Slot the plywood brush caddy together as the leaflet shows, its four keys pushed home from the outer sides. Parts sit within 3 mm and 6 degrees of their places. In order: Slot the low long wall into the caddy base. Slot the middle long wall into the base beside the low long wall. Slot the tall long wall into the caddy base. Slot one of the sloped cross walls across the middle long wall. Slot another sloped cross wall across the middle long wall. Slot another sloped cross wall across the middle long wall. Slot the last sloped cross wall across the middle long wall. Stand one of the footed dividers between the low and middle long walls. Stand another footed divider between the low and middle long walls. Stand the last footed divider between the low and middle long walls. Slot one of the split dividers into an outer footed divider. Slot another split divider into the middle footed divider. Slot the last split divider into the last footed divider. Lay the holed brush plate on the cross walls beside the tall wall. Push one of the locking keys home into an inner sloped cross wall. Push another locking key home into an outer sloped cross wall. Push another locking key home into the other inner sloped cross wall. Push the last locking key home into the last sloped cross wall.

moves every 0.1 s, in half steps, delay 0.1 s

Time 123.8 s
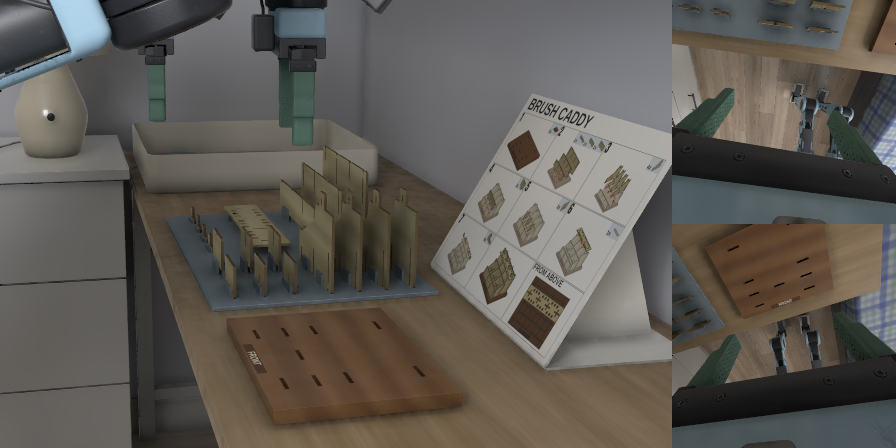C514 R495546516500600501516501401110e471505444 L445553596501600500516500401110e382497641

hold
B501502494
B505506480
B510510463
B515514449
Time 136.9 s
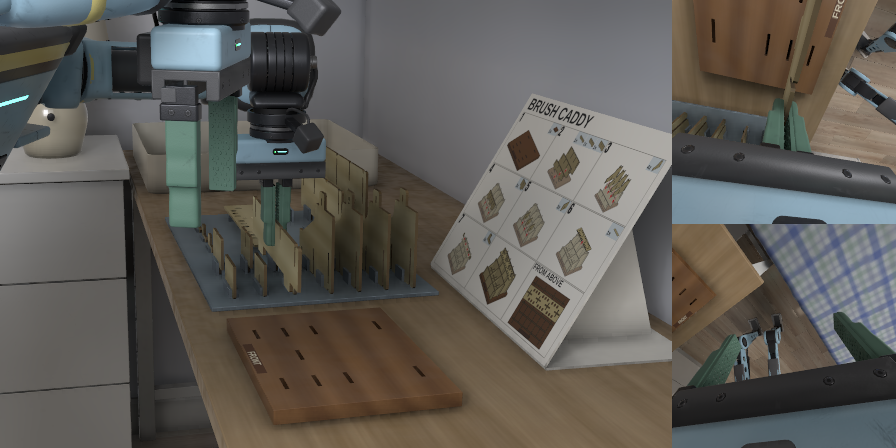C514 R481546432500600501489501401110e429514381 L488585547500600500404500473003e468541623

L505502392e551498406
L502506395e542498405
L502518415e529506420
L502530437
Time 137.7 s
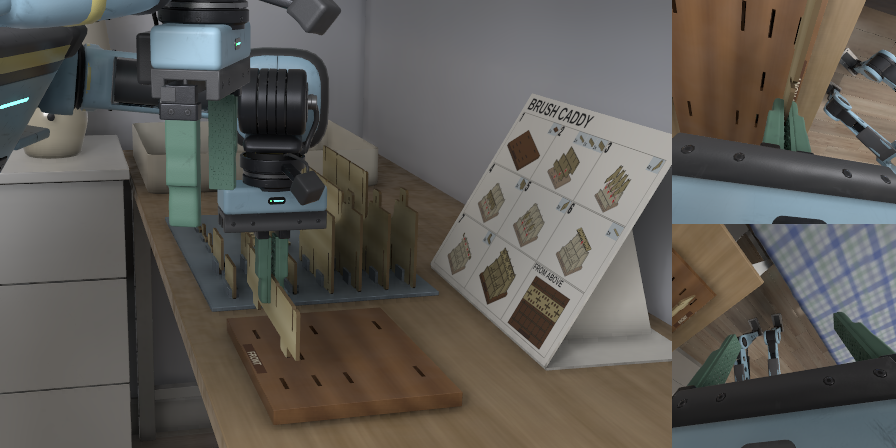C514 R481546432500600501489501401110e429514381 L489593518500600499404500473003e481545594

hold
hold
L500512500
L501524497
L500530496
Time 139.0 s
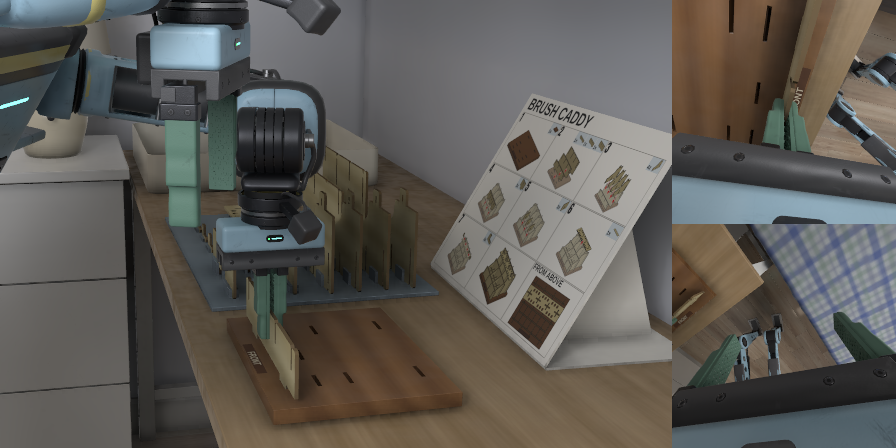C514 R481546432500600501489501401110e429514381 L489603517501600499404500473003e481551594

hold
hold
L500506500500500500519
hold
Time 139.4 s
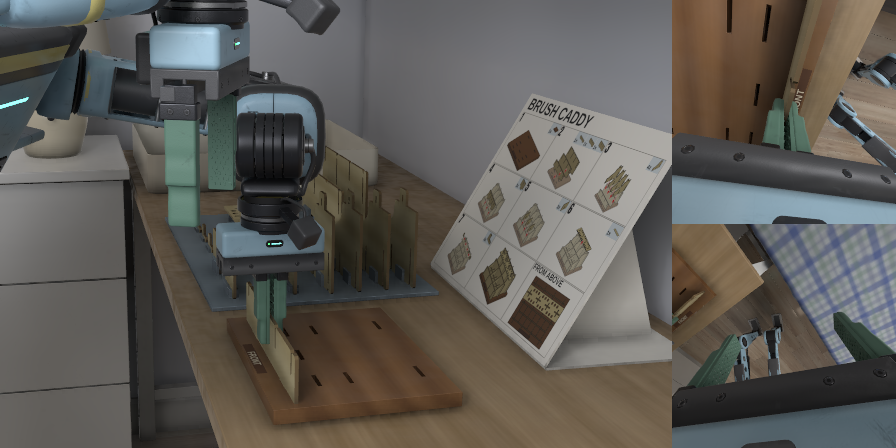C514 R481546432500600501489501401110e429514381 L489604517501600499404501473003e480552594

hold
hold
L498494501
L500472500
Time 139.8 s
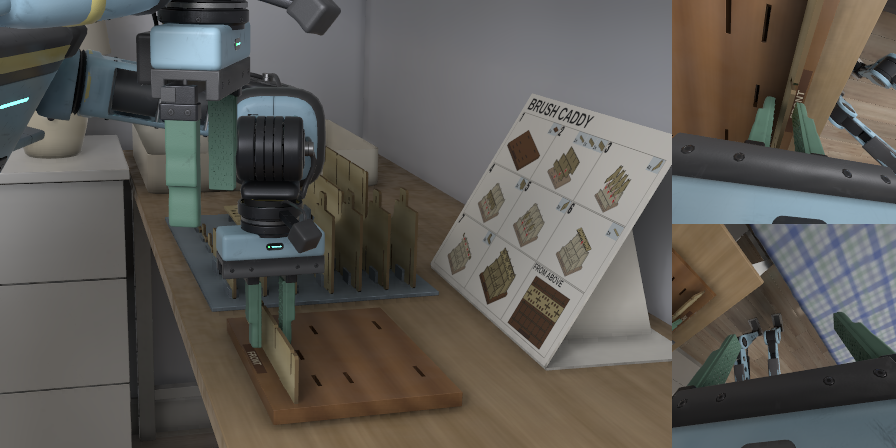C514 R481546432500600501489501401110e429514380 L489605517501600499404501473022e480552594

L503448505e504466505
L503438530
L502444561
L503464591
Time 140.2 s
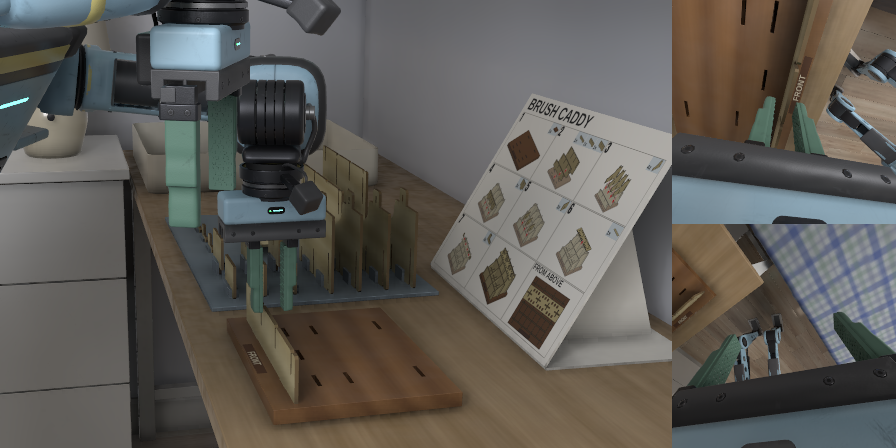C514 R481546432500600501489501401110e429514380 L489592523501600499404501473022e480545600

L505482606
L503490611
L501492612e442490593
L501492612e436484589
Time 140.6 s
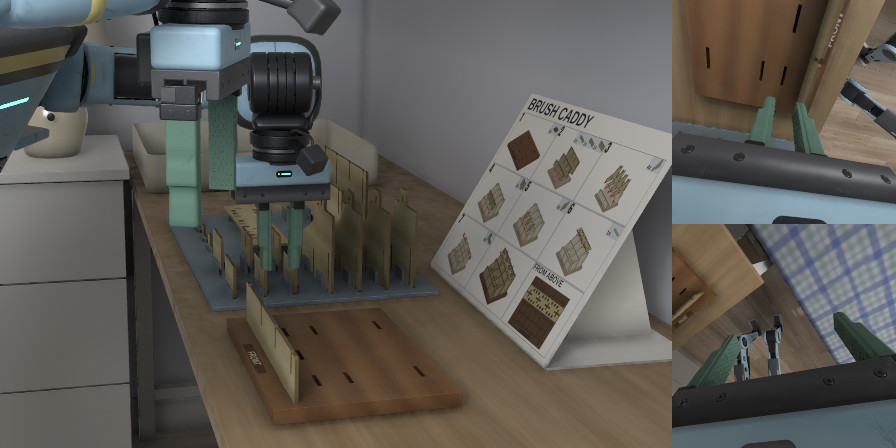C514 R481546432500600501489501401110e429514381 L490590544501600499404501473022e472544616

L501492612501500502500
L499492611
L499490611
L499492613
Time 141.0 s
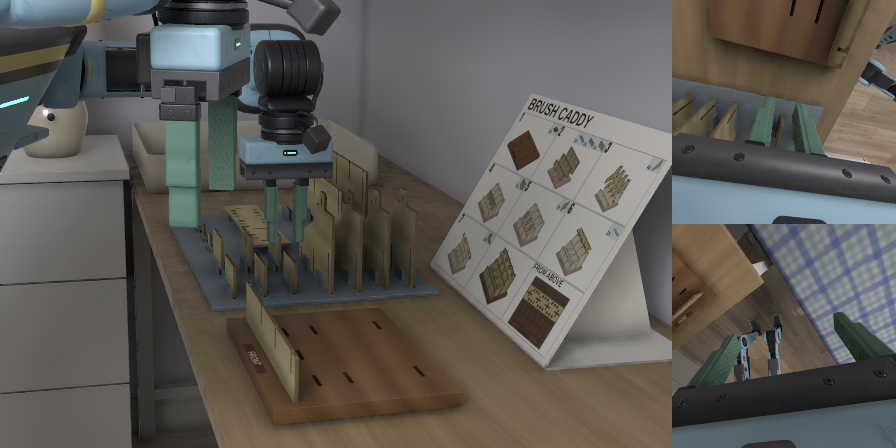C514 R481546432500600501489501401110e429514380 L491587572501600499404500473022e453541639

L499492613503500501500
L499492611
L501490612
L501490612
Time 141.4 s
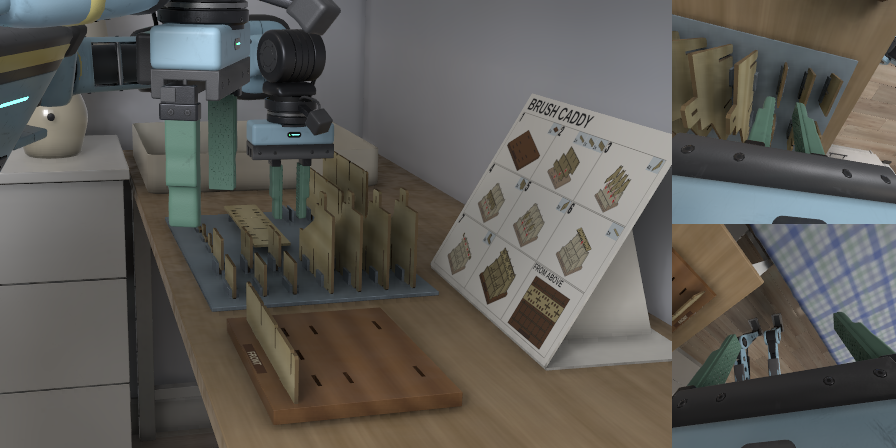C514 R481546432500600501489501401110e429514380 L491585596500600500404500473022e436539650

L501492612
L504492613
L506492612
L509492610
